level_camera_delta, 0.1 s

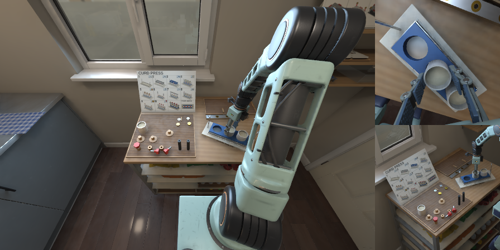R 264 598 482, 0 100 0, 81 0 58, 57. Base. Camera 1561, 0 76 65, 100 0 0

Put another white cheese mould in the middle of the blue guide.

R500504500500500500492 B500500500
